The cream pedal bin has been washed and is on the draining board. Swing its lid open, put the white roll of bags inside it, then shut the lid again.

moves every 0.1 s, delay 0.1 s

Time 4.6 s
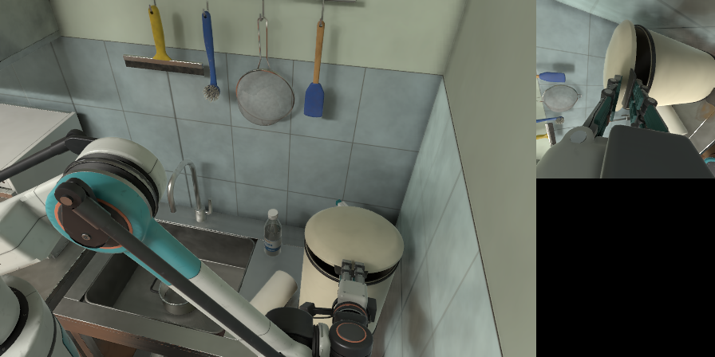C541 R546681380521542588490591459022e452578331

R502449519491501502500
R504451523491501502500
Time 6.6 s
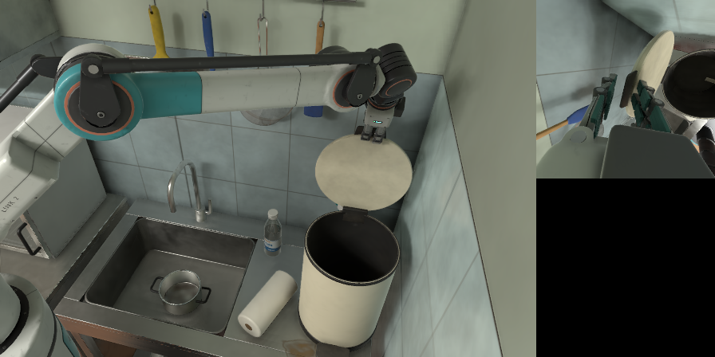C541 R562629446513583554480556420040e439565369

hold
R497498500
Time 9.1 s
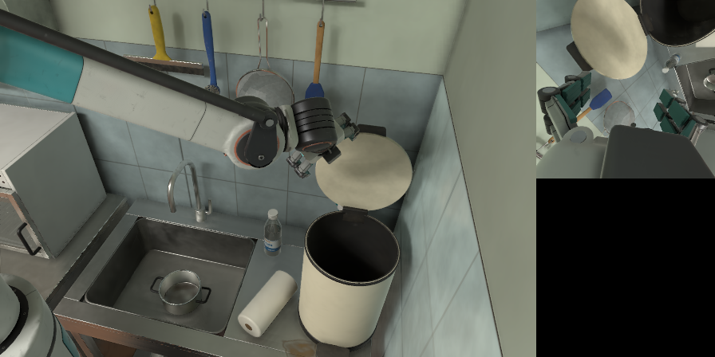C541 R529631424523569569421554471116e410537353

R474507487507514509500
R474507487507514509500
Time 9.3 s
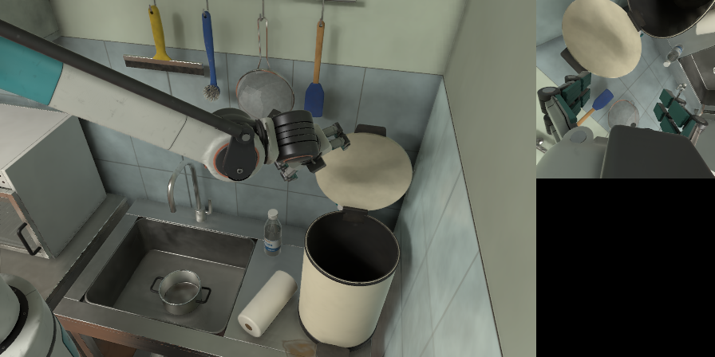C541 R524633421526567570415550484116e406534351

R474507487507514509500
R474507487507514509500
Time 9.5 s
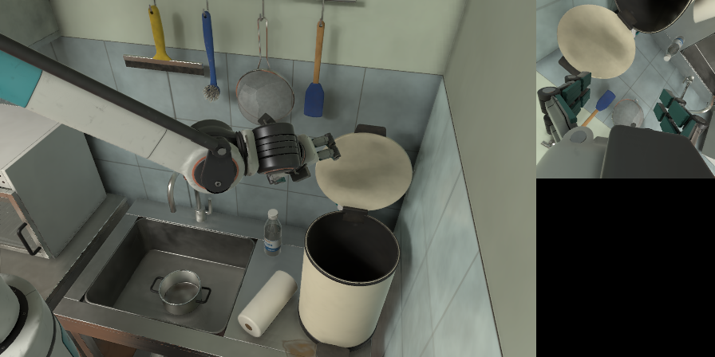C541 R518634418529564571410544497116e402532350

R474508487507513509500
R474508487507514509500
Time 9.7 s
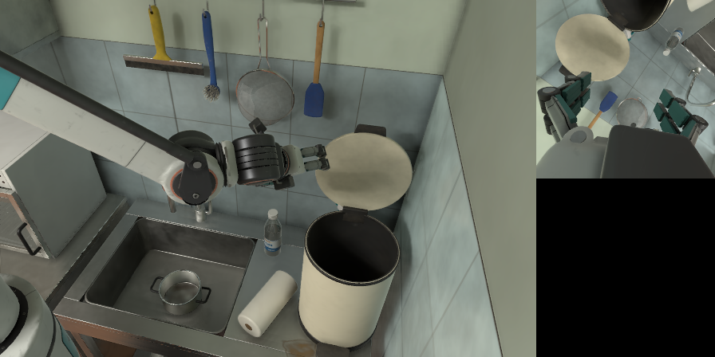C541 R512636415533562571408538509116e399531348

R474507487507514509500
R474507486507514509500
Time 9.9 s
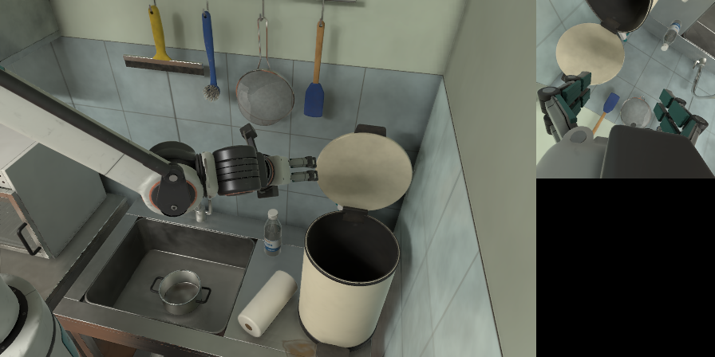C541 R507639412536561571407530522116e395529347

R475507486507514509500
R475507487507514509500
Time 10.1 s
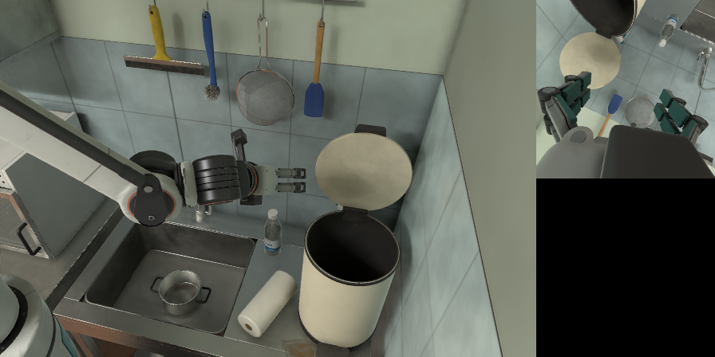C541 R501640409540559570408522533116e392528346

R475507487507513509500
R477507488506512508500
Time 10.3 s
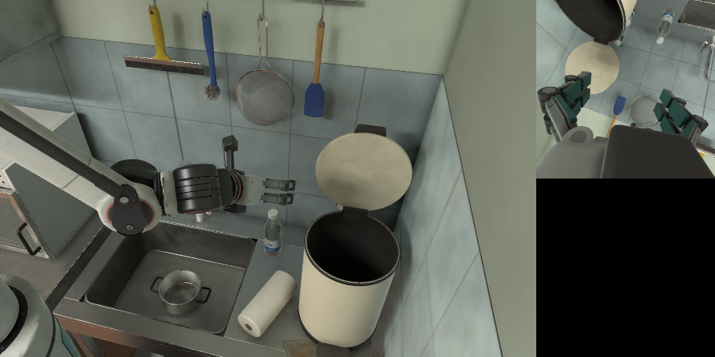C541 R496642406544558569412513545116e389527345

R482505491505510506500
R487503494503506504500
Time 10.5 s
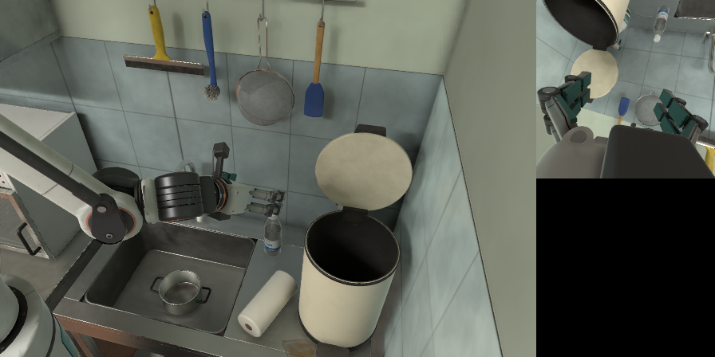C541 R491644403546557567416505554116e386527345

R494501497501503502500
hold
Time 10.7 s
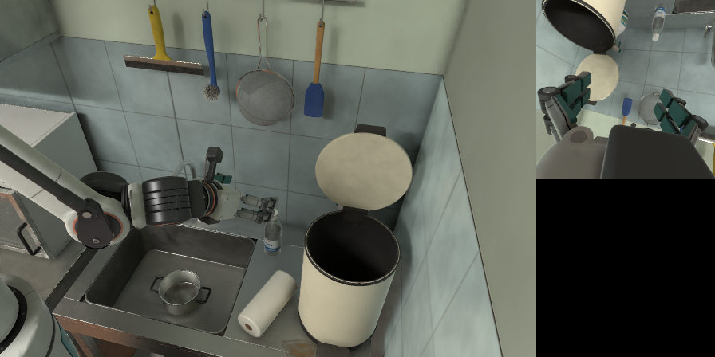C541 R488645402548557566419501558116e385526345

R499499499
hold
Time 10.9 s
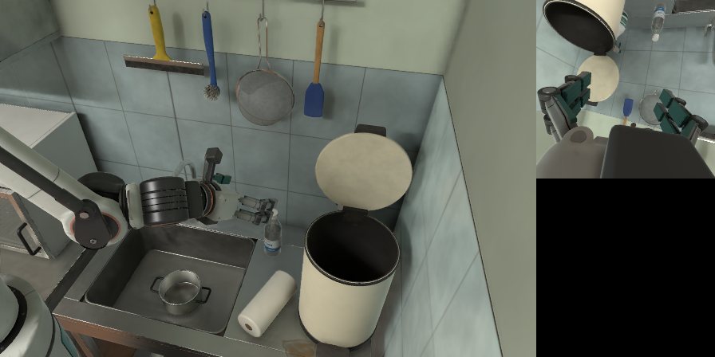C541 R488645402549557566419500559116e385526345

hold
hold
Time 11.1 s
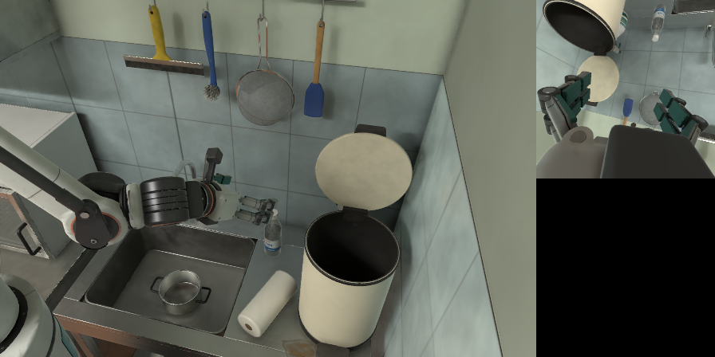C541 R488645402548557566419500559116e385526345

hold
R500499499
hold
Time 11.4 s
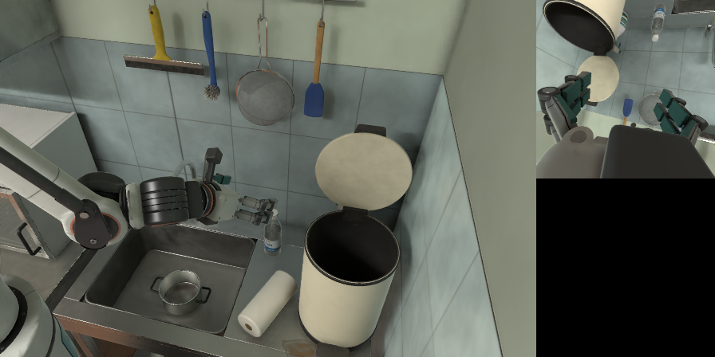C541 R488645402548557566419500559116e385526345

hold
hold
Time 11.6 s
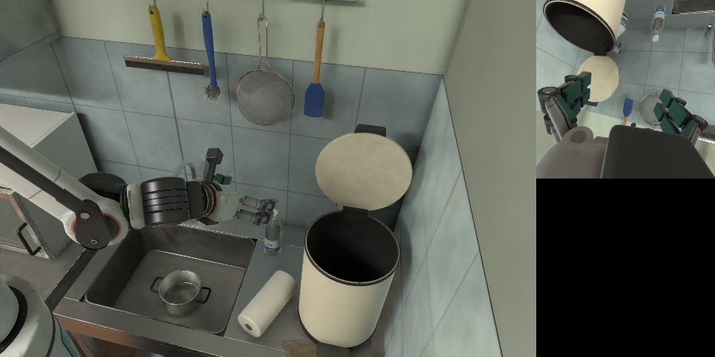C541 R488645402548557566419500559116e385526345

R498499499
R498502499e501503500
R499505500e501507500
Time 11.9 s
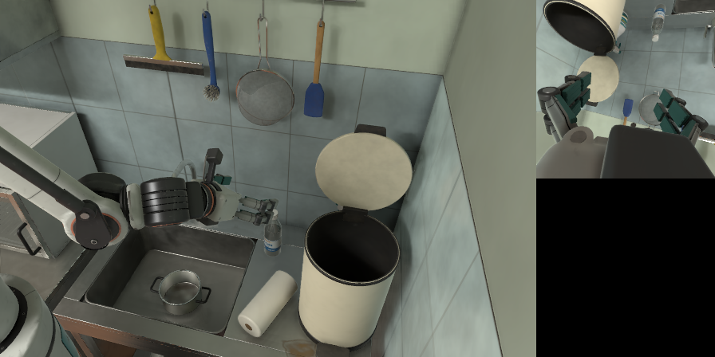C541 R488646402548557566419500559116e385526345

R499508500e500510500
R499511499e500513500
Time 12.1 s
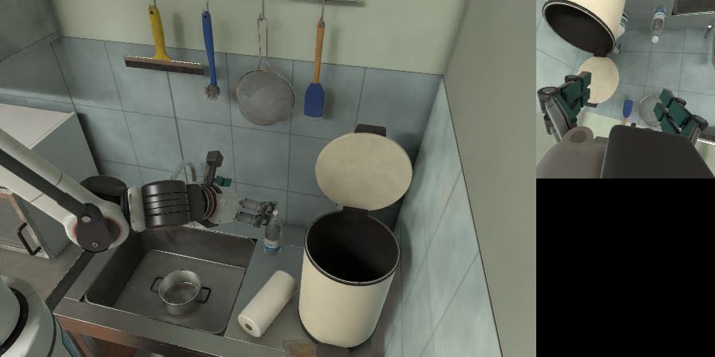C541 R488648402548557566419500559116e385528345

R499514499e500516500
R499517499e501519500
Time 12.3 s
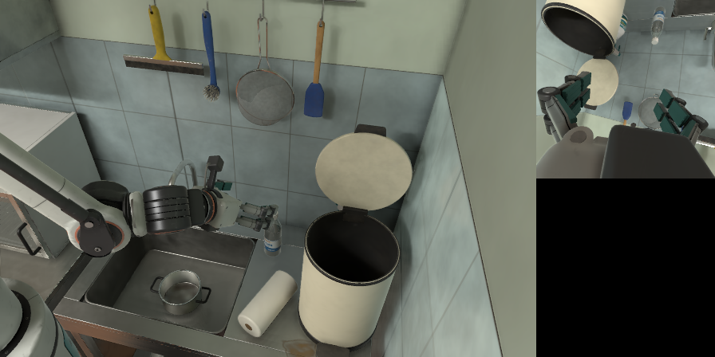C541 R488651402548557566419500559116e385530345

R498519499e502521500
R498522499e503522501
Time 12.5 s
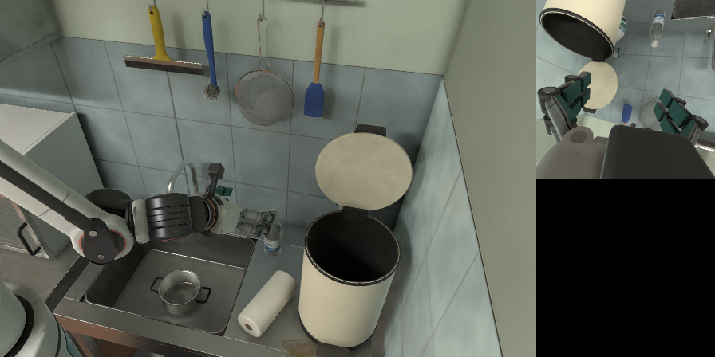C541 R488655402548557566419500559116e386535345

R499523500e506522501
R499521500e505521501
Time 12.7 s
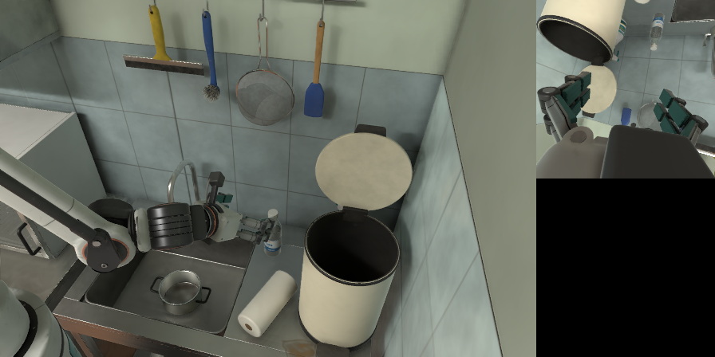C541 R488661402548557566419500559116e386539345

R499520499e503521501
R498519499e501521500
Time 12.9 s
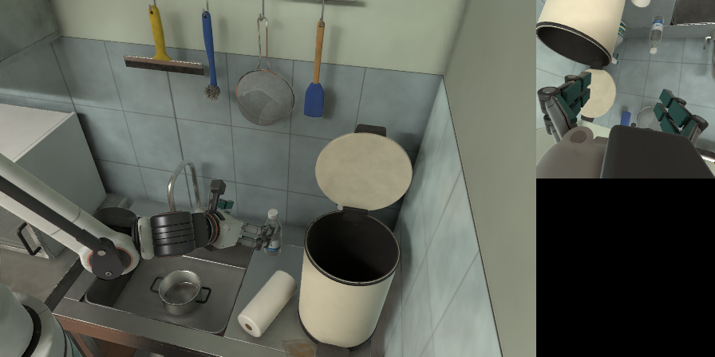C541 R488666402548557566419500559116e387544345

R499520499e502521501
R499518499e502520500
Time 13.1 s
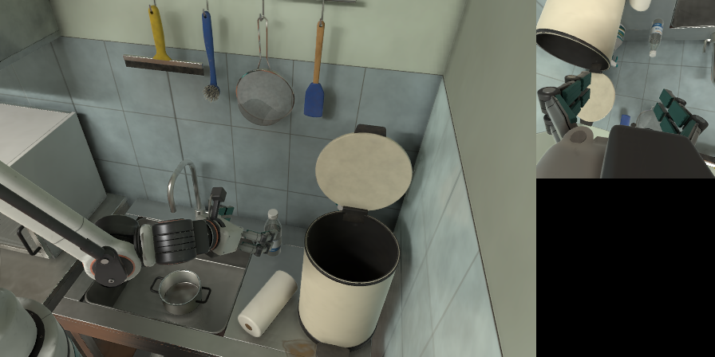C541 R488670402548557566419500559116e387549345

R499518500e501520500
R498518500e500520500
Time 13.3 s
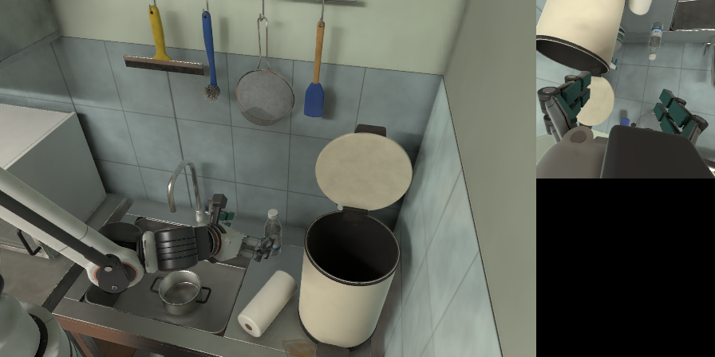C541 R488675402548557566419500559116e387553345

R499519499e501520500
R499518499e502520500
